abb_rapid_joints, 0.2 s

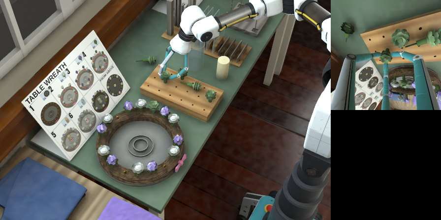R joints 77 43 -90 98 74 -60 -80, 676 -127 868, 25 28 -93, -74 67 0, 34, tips 0 -24 198, 20 13 199, -20 12 199. Torso joints 378. Base. Camera -1 936 2229, 33 -52 -78, -85 -53 -1
MoveAbsJ [77.2,43.1,-89.9,98.2,74.4,-60.1,-80.5], vmax, fine, tool0;
g_MoveTo 34.4;
Set_thumb [0.0,-24.0,198.3];
Set_index [20.4,12.5,198.8];
Set_middle [-19.8,11.6,198.6];
Set_torso [377.6];
Set_base [0.0,0.0,0.0];

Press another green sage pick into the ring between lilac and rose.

MoveAbsJ [80.2,43.6,-90.6,99.6,76.3,-61.4,-79.8], vmax, fine, tool0;
g_MoveTo 19.5;
Set_thumb [0.0,-8.3,193.5];
Set_index [-0.8,-1.3,190.4];
Set_middle [0.8,-0.8,190.8];
Set_base [-0.2,-0.1,0.0];
